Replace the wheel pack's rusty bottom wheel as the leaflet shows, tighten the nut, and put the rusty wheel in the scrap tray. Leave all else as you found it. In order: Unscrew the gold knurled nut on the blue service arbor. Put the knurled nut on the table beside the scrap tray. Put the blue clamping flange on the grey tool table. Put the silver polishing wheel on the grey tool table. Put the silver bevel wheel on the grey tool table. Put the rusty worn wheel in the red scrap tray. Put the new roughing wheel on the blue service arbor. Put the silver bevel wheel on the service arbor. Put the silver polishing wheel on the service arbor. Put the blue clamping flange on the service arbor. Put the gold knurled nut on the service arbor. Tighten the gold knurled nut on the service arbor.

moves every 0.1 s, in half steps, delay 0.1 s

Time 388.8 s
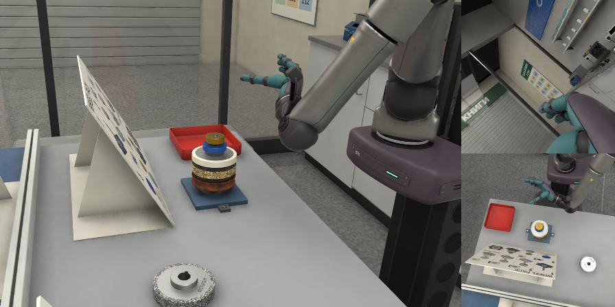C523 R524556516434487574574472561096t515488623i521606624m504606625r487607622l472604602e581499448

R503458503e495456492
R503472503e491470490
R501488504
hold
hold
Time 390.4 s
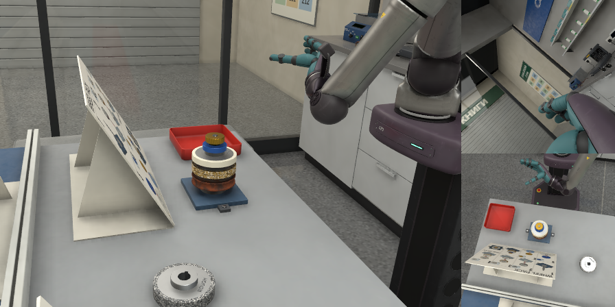C523 R542549532434487574574473561096t515488623i521606624m504606625r487607622l472604602e596492461

hold
hold
hold
hold
hold
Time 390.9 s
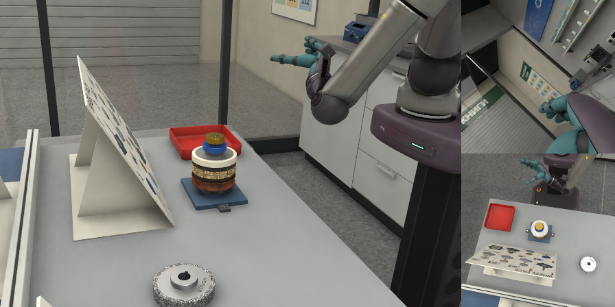C523 R541549532434487574574472561096t515488623i521606624m504606625r487607622l472604602e597493463

hold
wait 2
Ri501500500r500495501
Rm501500500r500472499l501485506
Ri502500500m502500500r501440477l505454502
Rr502441452l507437478
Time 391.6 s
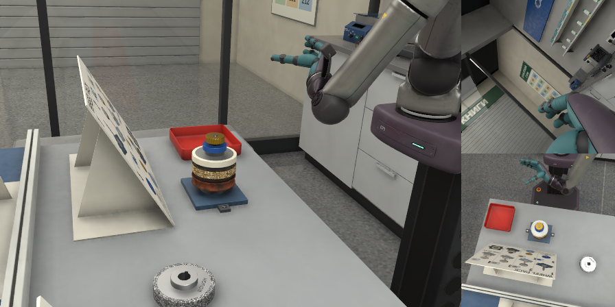C523 R542549532434487574574472561096t515488623i522605624m505606625r485574619l473585609e598493463

Rr505466447l506453454
Rr503492468l504481457
Rr500500492l500500479
Rr500500498l500501493
Rr499500498
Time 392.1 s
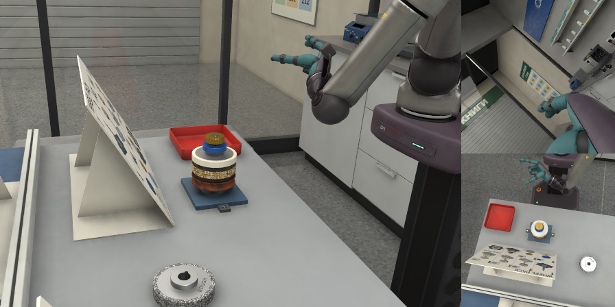C523 R542549532434487574574472561096t515488623i523606624m506606625r490540569l478539562e598493463

R501500504499500504500l501500498
R501502504495498509500
R500506506490498516500
R500508506485496522500
R499512508482496532500
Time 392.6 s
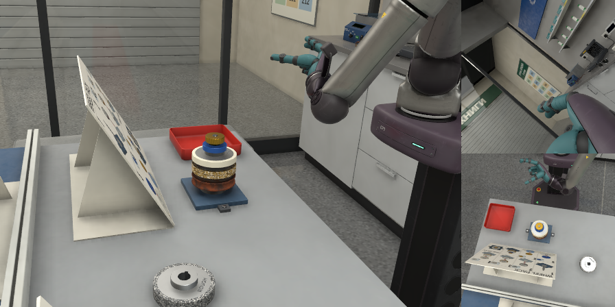C523 R541550532434485574575481563096t515488623i523606624m506606625r490540567l479539560e598492463

R497516509477496540500e497490514
R497520509472496547500e496488518
R497522509469496557500e497484520
R495526507466498564500e498484518
R494530506461500571500e497484520
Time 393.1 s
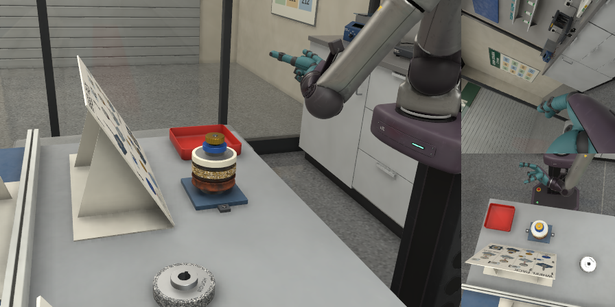C523 R540554534439476576572522565096t515488623i523606624m506606625r490540567l479539560e597490466

R492534504459504579500e498484523
R493536502457508584500e499482525
R491540497454514590500e501482526
R488544493451518595500e500480528
R484546486449524599500e500480528
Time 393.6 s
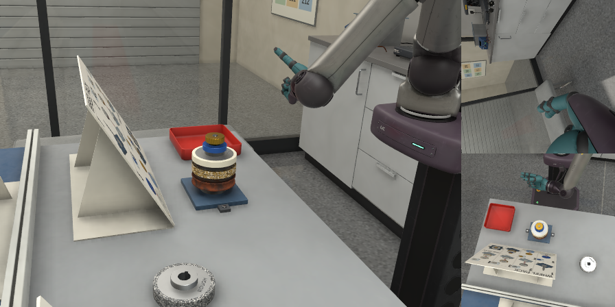C523 R539562534462471588543579544096t515488623i523606624m506606625r490540567l479539560e596487471

R480548480446530602500e502480529
R474548471446536602500e502480530
R468546465443542603500e504482531
R461544456442548600500e504482531
R455538449440552600500e504482531
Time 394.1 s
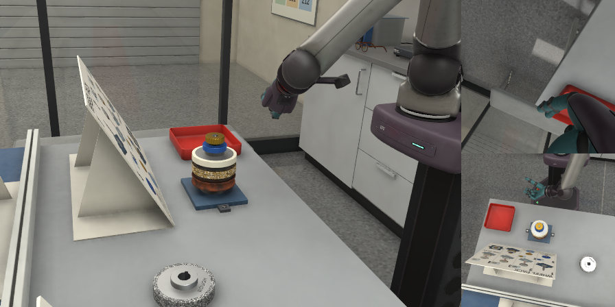C523 R535574527503497600478597503096t515488623i523606624m506606625r490540567l479539560e597483477

R448532443440556595500e504482531
R442522438437558590500e506482530
R436514436437560586500e506484530
R432504435437560579500e507484528
R432494437437562573500e507486528
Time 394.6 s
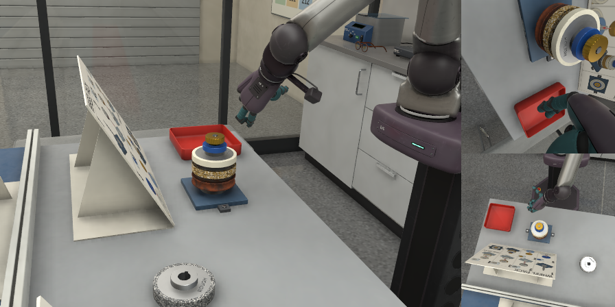C523 R523581513527552581420558489096t515488623i523606624m506606625r490540567l479539560e597479483

R429484438439560567500e507486526
R430476440441558562500e508488524
R433468446443554556500e507488522
R437464451445548550500e508490518
R443460458448544543500e508490518
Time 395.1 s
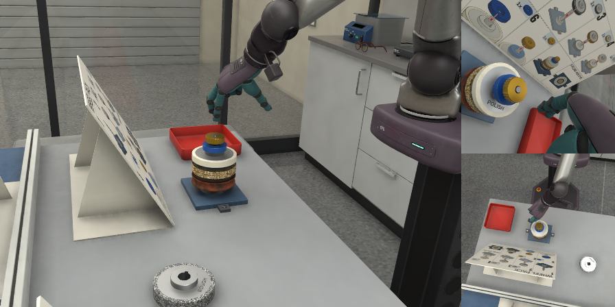C523 R509579499522588541402520510096t515488623i523606624m506606625r490540567l479539560e598477487

R449462464455538537500e505492515
R455462471459534530500e503494514
R464466476467528526500e505494510
R472472483472522519500
R481478489480516514500
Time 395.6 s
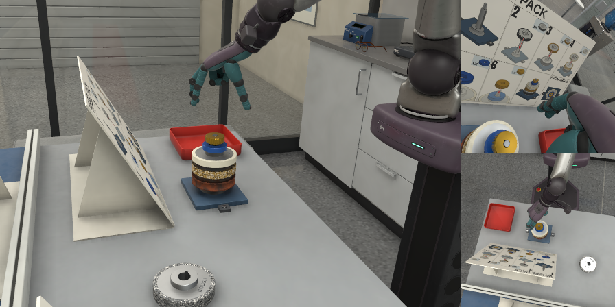C523 R498571490505600508405502533096t515488623i523606624m506606625r490540567l479539560e600476491

R488486493488508509500
R494492498494504504500
hold
hold
hold
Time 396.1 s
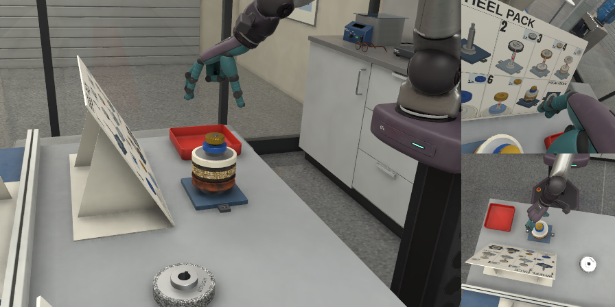C523 R496569488500600500407500538096t515488623i523606624m506606625r490540567l479539560e600475491

hold
hold
R503498503
hold
R502498505
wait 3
R503516503500510500500t500505501i500492501m500494500
R505534504500520500500t500512501i500485501m500488500
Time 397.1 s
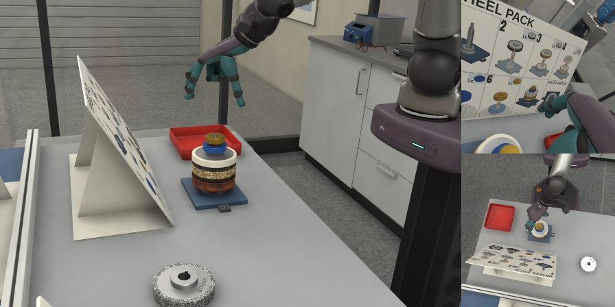C523 R496569488500600500407500538096t515488623i523605624m506606625r490540567l479539560e600475492

R507548505500526500500t500512501i501486501m500488500
R508550503500528500500t500513500i501489500m500488500
R507550505500528500500t500512500i500496500m500488500
R507548505500534500500t500506500i500496500m500495500
R503534503500562500500t500505500i500496500m500495500
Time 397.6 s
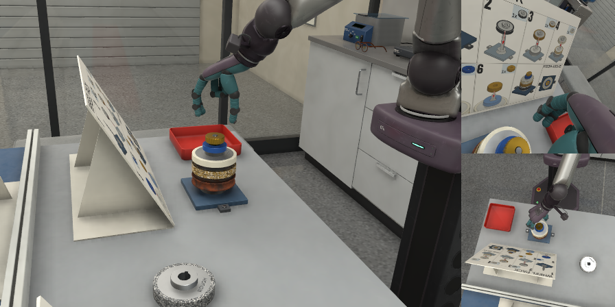C523 R497580489500600500418500557064t515508624i524587626m506586625r490540567l479539560e596481481

R503516503500594500500t500504500i500498500m500499500r500501499
R502504501500618500500t500514499i499494500m500494499r500500497l500500498
R502500501500626500500t500504500i500498500m500498500r500500499l500500499
R502500501498628499500t500497500i500499500l500500501
R501498503499630497500r500500501l500500501
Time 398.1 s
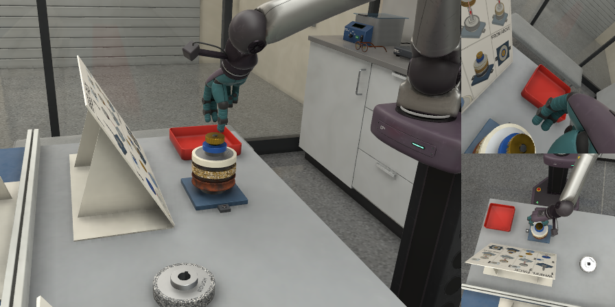C523 R497582489499600500485500599053t515515624i524582626m506583625r490540565l479539559e587496465

R501500503499630497500i500501500
R501502504499624497500
R501518503499602497500
R502532505499576497500
R503542503498556499500
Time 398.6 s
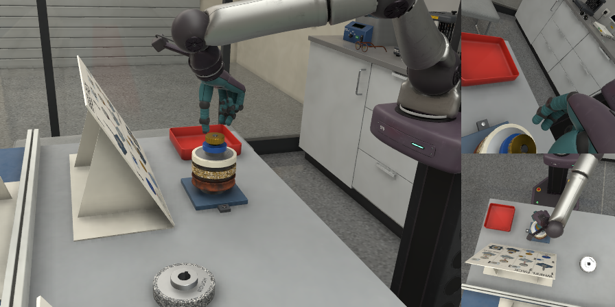C523 R497584489499600501559500580058t515510624i524583626m506583625r490540566l478539559e571510465

R503540503498546499500
R501532503498538499500
R501522503498530499500
R501512503
hold
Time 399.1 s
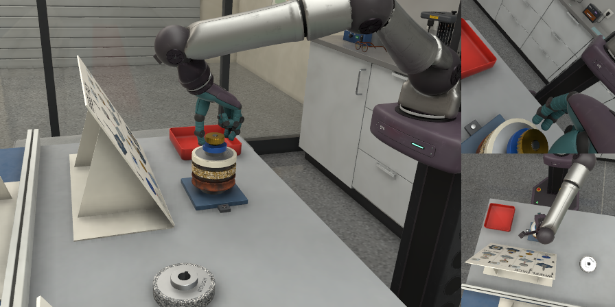C523 R497591489500600501581499558058t515510624i524583626m506583625r490540566l478539559e562517468

hold
hold
R499498502t500506500i500495500m500495500
hold
R500498500500498500500m500495500
Rt500504500i500495500m501495500
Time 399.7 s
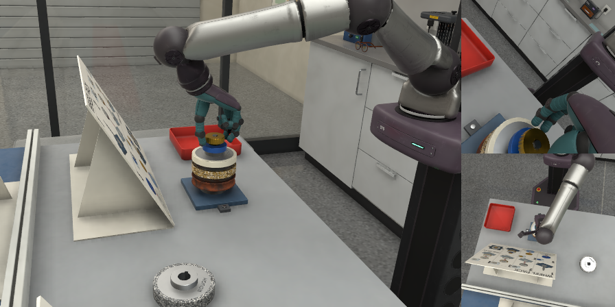C523 R497592489500600500582500557048t515515624i524578626m506578625r490540566l478539559e561518469

R502498501500496500500t500504500i500495500m501495500
Rt500504500i500495500m500495500
R501498503t500504500i500494500m500495500
R501498503500498500500t500499500i500494500m500495500
R501498503500496500500i500494500m500495500
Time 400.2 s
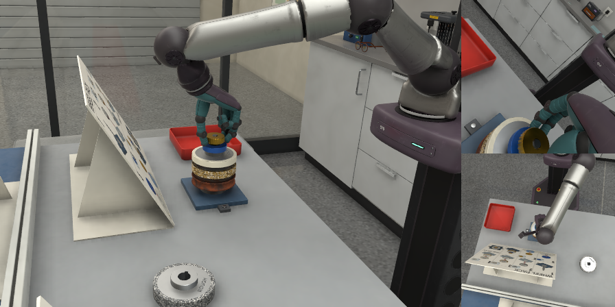C523 R497592489500600500581500559039t515519624i524572626m506572625r490540566l478539559e562518468

Rt500508499i500496499m500497499
R499498502499488502500t502526494i499488497m499489496r500501498l501500498
R499498502499480502500t504540486i498481493m499482492r500500497
R501498503500466500500t504542484i497477492m499480491l501500497
R501498503500456500500t503542483i497475491m500478490r500500497
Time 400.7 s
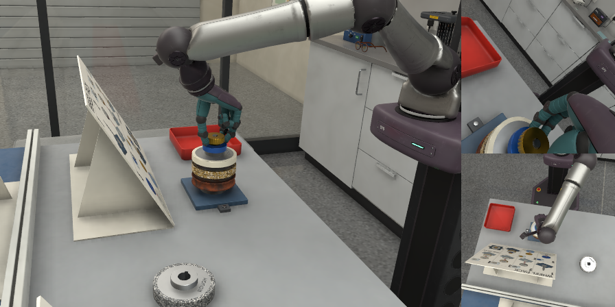C523 R497592489500600500574500567034t517521624i524570625m505569625r490540563l479539557e564516467

R501498503500440500500i497475492m500479491r500500497l501500498
R499496504500426500500t499542483m500480492l501500498
R497496503500402500500m500481492r500500497l500500498
R497496503502382501500
R497496501501368503500t498542483r500501497l500500498
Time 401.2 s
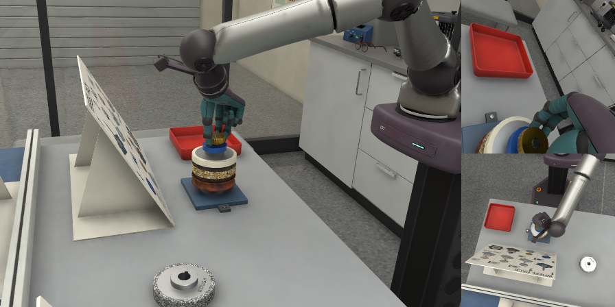C523 R497592489501600500524500597033t516521624i525570626m506569625r490540559l479539554e576508462

R500496500501364503500
R502496501501362503500
R502496501502362501500t505541483i496477492m499478490r500501499l500501499
R502496501502364501500
R504498501500368500500
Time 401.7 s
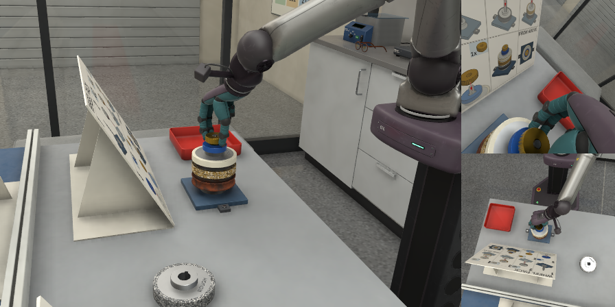C523 R497592489501600500431500572033t512521624i525569626m507570625r490541557l478540552e591489470

R504498501499386502500t507542483r499501499l500501499
R504496501499404502500
R504498499499420502500
R504498499499426502500i496476492r500501499l500501499e476472625
R504498501499434502500
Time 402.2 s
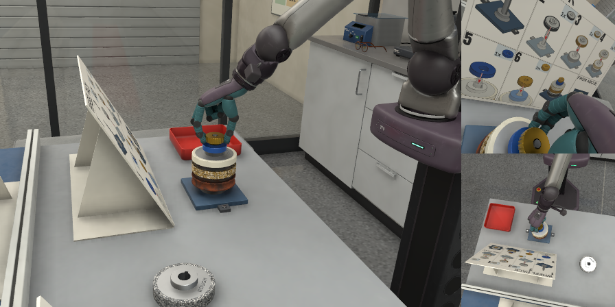C523 R497592489501600501400501508033t513521624i525569626m507570625r490542556l478541551e588478495

R506498502499438502500e472490628
R506498502500442500500t507542483r500501500
R504498501498444499500e470508634
R506498502498440499500
R506498502498434499500e469534642
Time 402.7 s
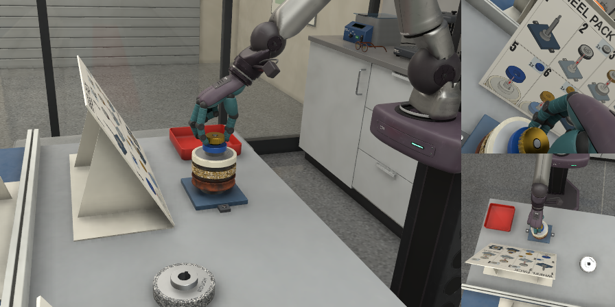C523 R497592489500600501407500465033t514522624i525570626m507570625r490543556l478542551e582478522

R506498502498426499500
R506498500498420499500t507541483i495475491
R506498502498402499500e456582639
R506498502498384499500
R506498502498370499500
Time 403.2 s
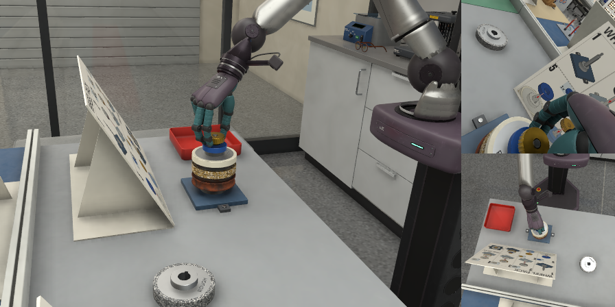C523 R497592489500600501439501420034t515522624i524570626m507570625r490543556l478542551e576488546

R506498502498366499500
R506498502499364497500
R506498502499364497500
R505498504499364497500
R505498504501364498500
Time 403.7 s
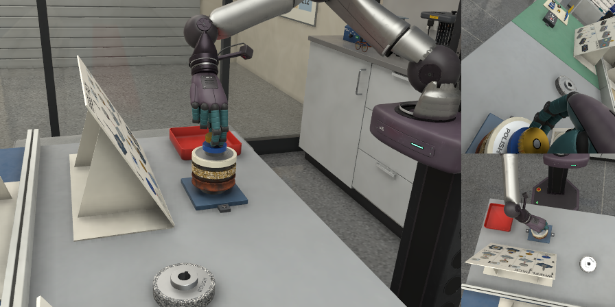C523 R497591489499600500543500410034t515521624i523570626m507570625r490543556l478542551e555515555

R505498504501366498500
R505498504503372499500
R505498504501410498500
hold
hold
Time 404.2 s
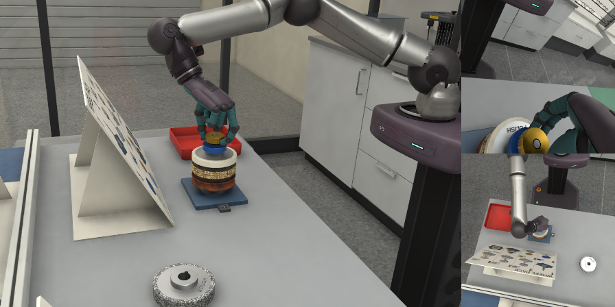C523 R497591489500600500595500468034t516521624i523570626m507569625r490543556l478542551e544524539

hold
hold
R502498501500500500500
hold
hold
hold
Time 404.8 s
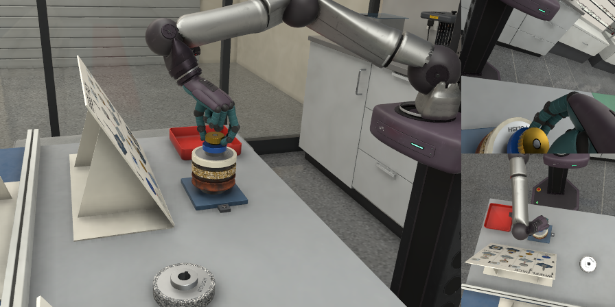C523 R497591489500600500595500470034t516521624i523570626m507569625r490543556l478542551e544525538

R502498501500500500500
hold
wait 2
R503498503500508500500t503531490i498482495m499485495
R502498505500522500500t501509498i499495499m500495499
R502498505500560500500t500499500i500501500m500501500
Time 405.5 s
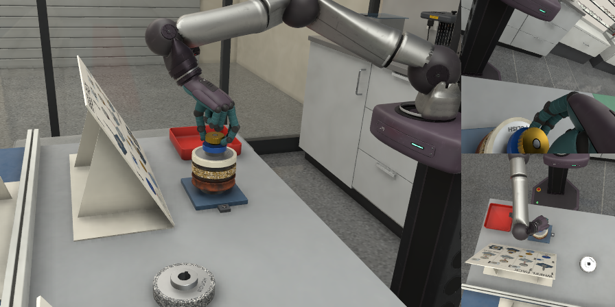C523 R497591489500600500595500469034t515521624i524570626m506570625r490543556l478542551e544524538

R502498505500598500500t501497500i500504500m500503500
R503498503500626500500t501495500i500505500m500505500
R501498503497636501500t501493500i500509500m500509500r500499502l500499501
R503496499497640501500t500496500i500505499m500508499r500498506l501498505
R503496499497640501500t500499500m500503499r500498504l501497505
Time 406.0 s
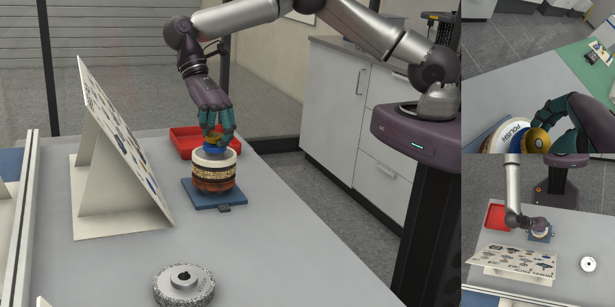C523 R497592489500600501548501412049t516514624i524578626m507578626r490543557l478541551e556513554

R503496499497640501500i500499500m500499500r500498506l501498506
R503498499497640501500t499501500r500499505l500500503
R503498499497640501500t499501500m500498500l500501503
R504498499497636501500l500500502
R502498501497616501500r500500501
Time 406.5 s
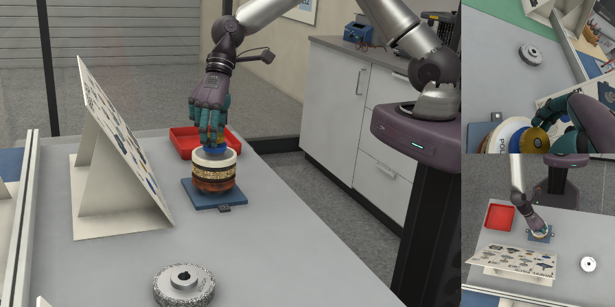C523 R497592489501600502451502413049t515515624i524578626m507579625r490540565l478540558e574490549

R502496501497596503500r500500501
R501496503499580504500e537446375
R501494503499572504500
R502494501499566502500
R502494501499562502500e533482363
